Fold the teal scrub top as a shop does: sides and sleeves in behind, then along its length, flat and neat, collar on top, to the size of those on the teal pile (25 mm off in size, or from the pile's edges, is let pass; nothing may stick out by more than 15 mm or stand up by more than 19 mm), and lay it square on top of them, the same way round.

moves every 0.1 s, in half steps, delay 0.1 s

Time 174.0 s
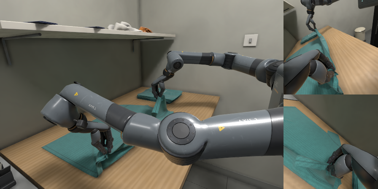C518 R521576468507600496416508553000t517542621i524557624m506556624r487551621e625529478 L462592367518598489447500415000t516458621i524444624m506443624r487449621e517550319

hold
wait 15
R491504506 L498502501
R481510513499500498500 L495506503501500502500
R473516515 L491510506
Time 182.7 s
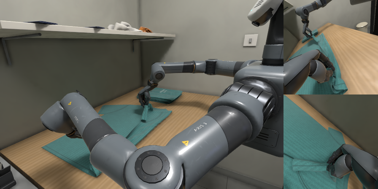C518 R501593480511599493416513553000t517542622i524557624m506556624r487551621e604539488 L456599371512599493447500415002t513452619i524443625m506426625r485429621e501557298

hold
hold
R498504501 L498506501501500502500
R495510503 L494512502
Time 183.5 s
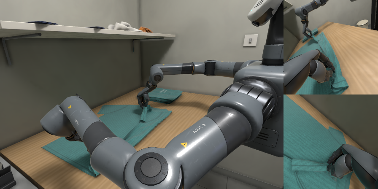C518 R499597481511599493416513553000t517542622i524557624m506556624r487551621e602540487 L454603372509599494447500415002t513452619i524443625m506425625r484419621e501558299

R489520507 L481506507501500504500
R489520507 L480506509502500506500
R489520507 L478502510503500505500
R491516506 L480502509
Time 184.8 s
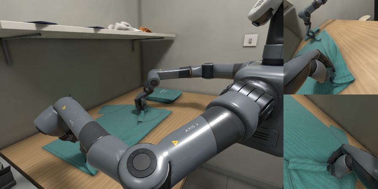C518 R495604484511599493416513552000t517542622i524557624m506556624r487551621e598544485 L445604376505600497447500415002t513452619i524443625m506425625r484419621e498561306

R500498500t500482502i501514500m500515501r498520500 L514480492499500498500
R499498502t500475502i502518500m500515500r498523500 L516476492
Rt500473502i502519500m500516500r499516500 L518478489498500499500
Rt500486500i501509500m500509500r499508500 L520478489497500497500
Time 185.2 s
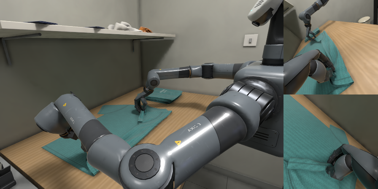C518 R494604484511599493416513552021t517530623i525567624m506568624r486568621e598544485 L448600374505600497447500415001t513452619i524443625m506425625r484419621e499559303

R498498501t500496500m500504500 L521482486
L523486486499500498500
R498498501 L525492485
R498500501 L527496485
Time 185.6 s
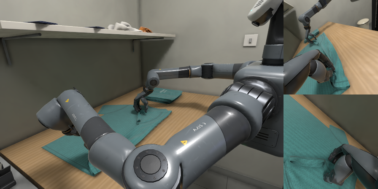C518 R494604484511599493416513552043t517517623i526576624m506576624r485576621e598544484 L453597371507600495447500415001t513452619i524443625m506425625r484419621e501557299

R496500501 L530498482e517482471
L532500479
R498498501 L534500481
R499498502 L532502481
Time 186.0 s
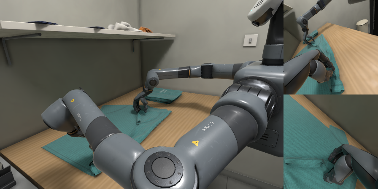C518 R493604484511599493416513552043t517517624i526576624m506576624r485576621e597544484 L459596367507600495447500415001t513452619i524443625m506425625r484419621e505553292

L529502484
R499500502 L525502485
L521506486
R498500501 L518512489
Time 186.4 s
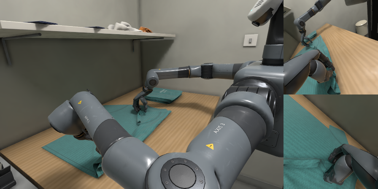C518 R493604485511599493416513552043t517517624i526576624m506576624r485576621e597544484 L465597364507600496447500415001t513452619i524443625m506425625r484419621e510552287

L514518490
R498500501 L513522493
L509516496
hold
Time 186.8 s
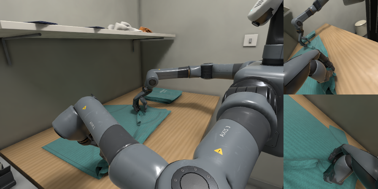C518 R493604485511599493416513552043t517517624i526576624m506576624r485576621e596544484 L469600362507600496447500415001t513452619i524443625m506425625r484419621e513553284

hold
hold
hold
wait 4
R506490490499494498500 L491502504
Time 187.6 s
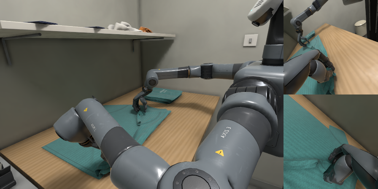C518 R493604485511599493416513552043t517517624i526576624m506576624r485576621e596544484 L469601361507600495447500415001t513452619i524443625m506425625r484419621e513554284

R513482480499486498500 L482502511e485492512
R518480473499482498500 L477504514e482498517
R521484470499482498500 L473506517e479504522
R522488467498480499500 L470506518
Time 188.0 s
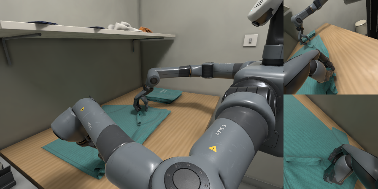C518 R495601481513599494412514545043t517517624i526576624m506576624r485576621e599543485 L466602363507600495447500415001t513452619i524443625m506425625r484419621e510553286

R524494467498478499500 L470508518
R527498468499480498500 L472510520
R529500468499480498500 L473512517
R527504468497482497500 L477512514
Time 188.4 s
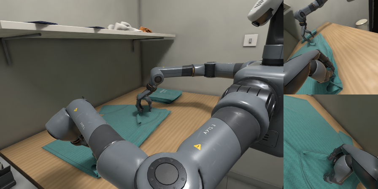C518 R500599474515599496406515531043t517517624i526576624m506576624r485576621e603543487 L459604367508600495447500415001t513452619i524443625m506425625r484419621e505556292

R524506473499484496500 L482512511
R514506484 L491506506
hold
R502500499 L500500500
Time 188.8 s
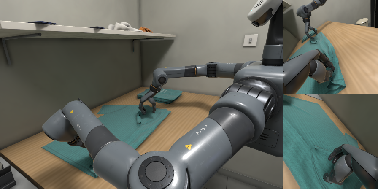C518 R505600469517599497404517521043t517517624i526576624m506576624r485576621e606543489 L456606370507600495447500415001t513452619i524443625m506425625r484419621e503558296

hold
Lt507495497i499508496m500511499r501516500
R502500499 L497500497t506531505i501485500m500505500r501511500
R501500498500498500500 L494500493t507541504i502477499m500498500r500503500
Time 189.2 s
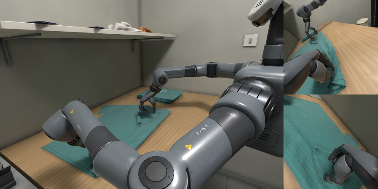C518 R505600469517598497404517521043t517517624i526576624m506576624r485576621e606543489 L455606370507600495447500415000t513453619i524442625m506430625r485427621e503558296

R503502497 L492498494t507549501i503469498m500488500r499490500
R503502497500496500500 L492498494501500502500t500520500i502484500m500489500r499490500
R506502498 L492500494503500503500t497501500i500497501
R506502498498498501500 L492500494t496491500
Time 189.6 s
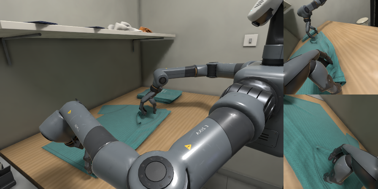C518 R506601468517598497403517519043t517517624i526576624m506576624r485576621e607544489 L454606368506600496447500415063t520497623i527414624m506420625r485420621e503558296

R505502497500498500500 L493498496501500504500t498493500
R505502497500496500500 L495496497501500504500i500502500r500499500
R505502497 L495494495503500505500
R505502497500498500500 L497492495504500507500
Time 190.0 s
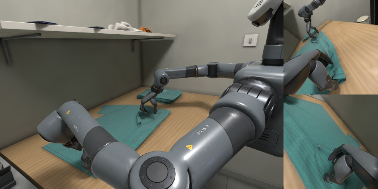C518 R507601468517599497403517517043t517517624i526576624m506576624r485576621e608544489 L452605368504600498447500415053t517488623i527419625m506419625r484419621e503558296

R505502497500498500500 L499488496503500505500
R505504497500496500500 L499484498503498503500
R505504497 L502480499
R506502498500498500500 L504478499500496500500
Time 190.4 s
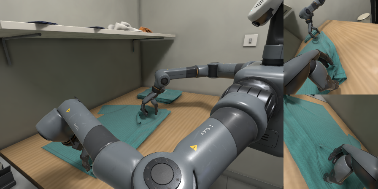C518 R508602467517599498403517514043t517517624i526576624m506576624r485576621e609544489 L451602367500600500448500415052t517488624i527419625m506419625r484419621e505557294

R506500498500498500500 L507476496500494500500
R503500497500496500500 L509472494500492500500
R503502497 L509472494500490500500
R503502497 L509474496500492500500e509478485
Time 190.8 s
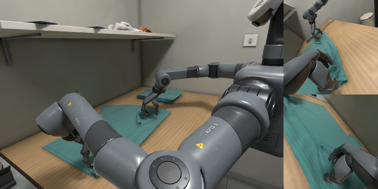C518 R509602466517598498402517512043t517517624i526576624m506576624r485576621e609545490 L453597366500600500452500412052t517488624i527419625m506419625r484419621e506554291

L505484497500496500500
hold
hold
hold
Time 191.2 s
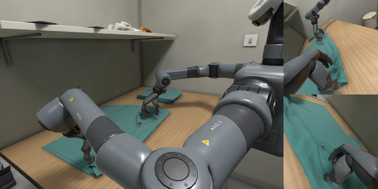C518 R509603466517598498402517512043t517517624i526576624m506576624r485576621e610544490 L454594365500600500454500411052t517488624i527419625m506419625r484419621e507551289

R496506501500502500500
R492514502500506500500
R488518503500508500500
R486516504500510500500
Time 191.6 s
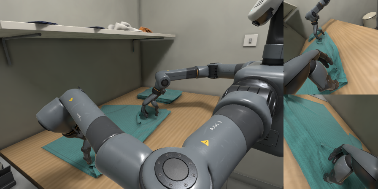C518 R508605467517598498403517515043t517517624i526576624m506576624r485576621e609545489 L454594365500600500454500411052t517488624i527419625m506419625r484419621e507551289

R485512504500510500500
R481506507500508500500
R477502508500508500500
R474500511500508500500
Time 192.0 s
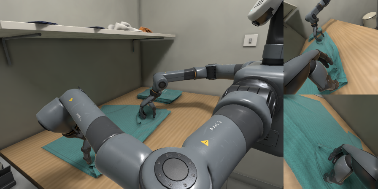C518 R504607468517598496404518522043t517517624i526576624m506576624r485576621e605546488 L454594365500600500454500411052t517488624i527419625m506419625r484419621e507551289

R471500514501506502500
R467500517501506502500
R465500517500506500500
R466500519500506500500
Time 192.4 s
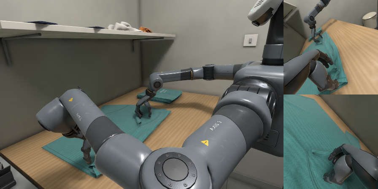C518 R498607471517598495405518527043t517517624i526576624m506576624r485576621e600546485 L454594365500600500454500411052t517488624i527419625m506419625r484419621e507551289

R468500519501508502500
R470500518502508501500
R472500518502508499500
R472500520500508500500
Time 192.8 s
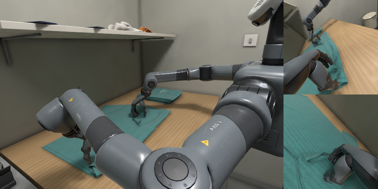C518 R491607475517598495407518532042t517517624i526576624m506576624r485576621e594547482 L454594365500600500454500411052t517488624i527419625m506419625r484419621e507551289

R472500518501506502500
R473500517501506502500
R475500515500506500500
R477500514500506500500
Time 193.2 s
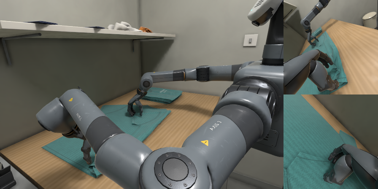C518 R485607479516598493409518536042t517517624i526576624m506576624r485576621e588547478 L454594365500600500454500411052t517488624i527419625m506419625r484419621e507551289

R481500513502506501500
R484498510502504501500
R489500507500502500500
hold
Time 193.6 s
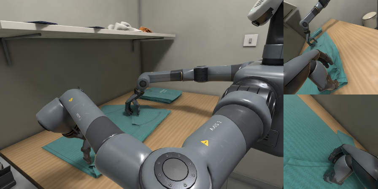C518 R481607481516598493410517540042t517517624i526576624m506576624r485576621e584547474 L454594365500600500454500411052t517488624i527419625m506419625r484419621e507551289

hold
hold
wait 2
R502500501
hold
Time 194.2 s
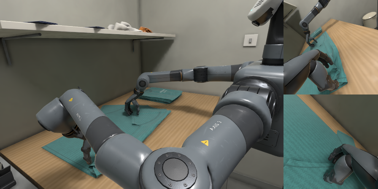C518 R481607481516598493410518540042t517517624i526576624m506576624r485576621e583547473 L454594365500600500454500411052t517488624i527419625m506419625r484419621e507551289

hold
hold
R500498500 L504500501500490500500t500495500i500505500m500505500r500505500
R500494500501502502500 L509500502498480501500
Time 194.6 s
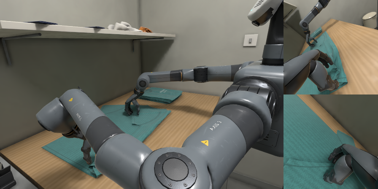C518 R481607482516598493410518540042t517517624i526576624m506576624r485576621e583547474 L454594365500600500455500411052t517488624i527419625m506419625r484419621e507551289

R502492499 L509500502496474501500
R504490501501502502500 L509498504498474501500t500496500i500503500
R502490501501502502500 L511500503498472501500t501488498i499507499m500504499
R501488502502502501500 L511500503496470501500t500499500i500501500m500501500
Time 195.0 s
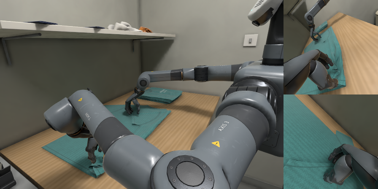C518 R481605482515599493410516541042t517517624i526576624m506576624r485576621e584546475 L456594366500600498473498404041t517482624i526425625m506424625r485423621e511550285

R502486499502504501500 L511500501496470501500i500498500m500499500
R504484499501504502500 L511500501498470501500m500498500
R504484501501504502500 L511502503498468501500
R502484501501504504500 L511502503496466501500
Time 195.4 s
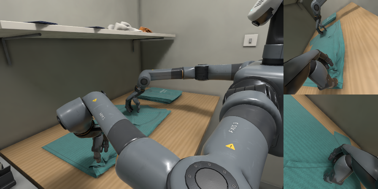C518 R482602482513599494411515544042t517517624i526576624m506576624r485576621e585545476 L458594366500600496496496400041t517481623i526424625m506424625r485423621e515549281

R502484501 L513504501496466499500t500501500e520488482
R502482501503502503500 L513504501496466499500
R502482501503504503500 L513502503496466499500
R502482501501504504500 L513502503496466499500
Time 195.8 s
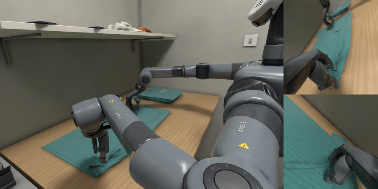C518 R482599482510599495412511546042t517517624i526576624m506576624r485576621e587543477 L461595367502600493522493403042t517482624i526424625m506424624r485423621e519547278

R505482503501504502500 L511504503498466499500
R504482501501504502500 L511504503498466499500
R502484499501504504500 L513504501496468499500
R502484501503504503500 L513506501496468499500
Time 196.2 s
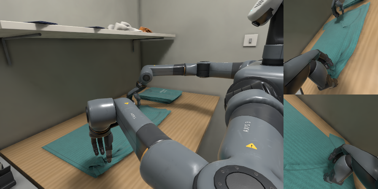C518 R483595482508600495413509549042t517517624i526576624m506576624r485576621e589541479 L463596367505600492546490412042t517482623i526424625m506424624r485423621e522546276

R503484503502504501500 L511506501496468499500
R502484501501504502500 L511506501496468499500
R502486499501502502500 L511510501497470497500
R502488499501502502500 L510514499497470497500e498488501
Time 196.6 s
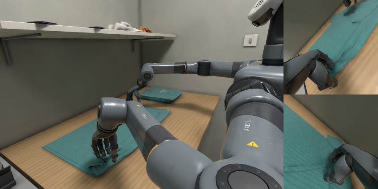C518 R483592483506600497414507551042t517517624i526576624m506576624r485576621e590539480 L466597367508599490565487426042t517482623i526424625m506424624r485423621e523545275

R502490501501502502500 L510518499497472497500
R502490501501502502500 L508520500497474497500
L508520500497476497500
R500494500 L508516500498478499500
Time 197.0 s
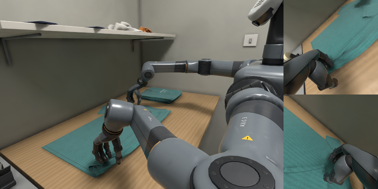C518 R483590483504600497415505552042t517517624i526576624m506576624r485576621e591538481 L468601367513599491579484441042t517482623i526424625m506424624r485423621e522543276

L504510501499486498500
hold
hold
hold
L500510500
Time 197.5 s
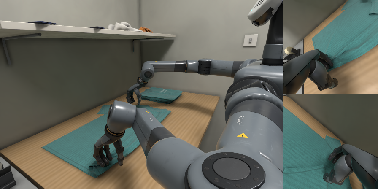C518 R483589483505600497415506552042t517517624i526576624m506576624r485576621e591537481 L469603367515598491584483448042t517482623i526424625m506424624r485423621e521543276

L500520500
L498518501
L496512501
L491506504
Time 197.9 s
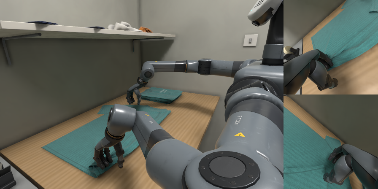C518 R483589483505600497415506552042t517517624i526576624m506576624r485576621e591537481 L468606367515598491583482448042t517482623i526424625m506424624r485424621e520542277

L485502506
L477500508
L472500511e475472523
L467500515
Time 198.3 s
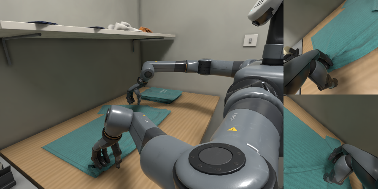C518 R483589483505600497415506552042t517517624i526576624m506576624r485576621e591537481 L465607369515598491583482448042t517482623i526424625m506424624r485424621e518540279

L465500515
L464500513
L464500512
L465498509
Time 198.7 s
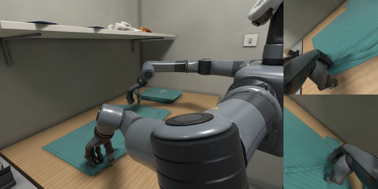C518 R483589483505600497415506552042t517517624i526576624m506576624r485576621e591537481 L458607372515598491583482448042t517482623i526424625m506424624r485424621e512532285

L467498509501500502500
L470500510
L470502510
L470502510
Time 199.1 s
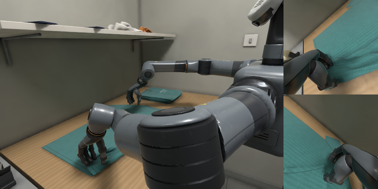C518 R483589483505600497415505552042t517517624i526576624m506576624r485576621e591537481 L451607374515598491583483448042t517482624i526424625m506424624r485424621e508534288

L471500509
L473500507
L475500507
L475500507
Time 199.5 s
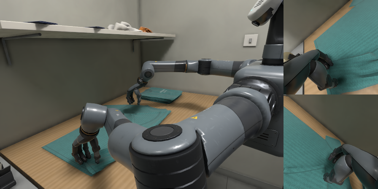C518 R483589483505600497415506552042t517517624i526576624m506576624r485576621e591537481 L444607376515598491583483448042t517482624i526424625m506424624r485424621e505541290

L477500506
L479500506
L483500505
L490500503
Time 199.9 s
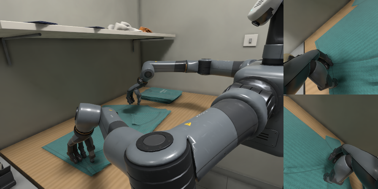C518 R483589483505600497415506552042t517517624i526576624m506576624r485576621e591537481 L439607377515598491583483448042t517482624i526424625m506424624r485424621e503546293

hold
hold
hold
L509488504500502500500
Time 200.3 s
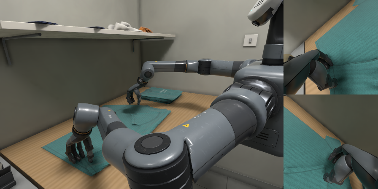C518 R483589483505600497415506552042t517517624i526576624m506576624r485576621e591537481 L438607378515599491583483448042t517482624i526424625m506424624r485424621e503547294

L521478509500504500500
L532472512500508500500
L539470515500508500500
L542474520500508500500
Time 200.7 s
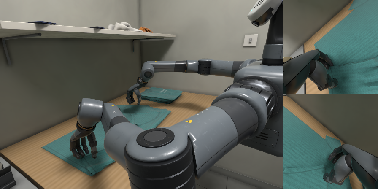C518 R483589483505600497415506552042t517517624i526576624m506576624r485576621e591537481 L443603380514599490581483444042t517482624i526424625m506424624r485424621e503544293

L547480523499508498500
L554488525499508498500
L559496528500508500500
L566500530500508500500e501498502
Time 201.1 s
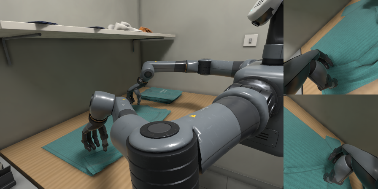C518 R483589483505600497415506552042t517517624i526576624m506576624r485576621e591537481 L454599385514598489578483440042t517482624i526424625m506424624r485424621e504540292

L569502534500506500500e497502503
L569502536500506500500
L570502538499506498500
L565502537499504498500
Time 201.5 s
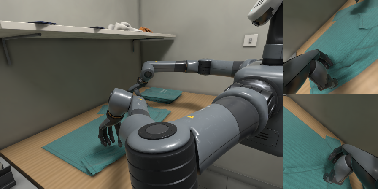C518 R483589483505600497415506552042t517517624i526576624m506576624r485576621e591537481 L469599392513599488575483436042t517482624i526424625m506424624r485424621e504541292

L561504536500504500500
L554504533
L547506531
L538516527
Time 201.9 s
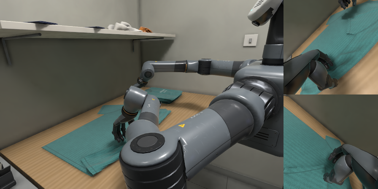C518 R483589483505600497415506552042t517517624i526576624m506576624r485576621e591537481 L481600399512599488574483434042t517482624i526424625m506424624r485424621e501548296

L531524523
L523528519
L518528514
L510518508
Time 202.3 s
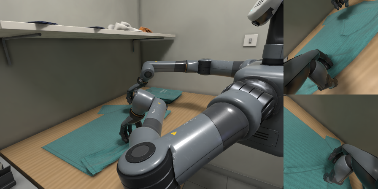C518 R483589483505600497415506552042t517517624i526576624m506576624r485576621e591537481 L487605404512599488573483434042t517482624i526424625m506424624r485424621e499556301

hold
hold
hold
L498504501
L494508502
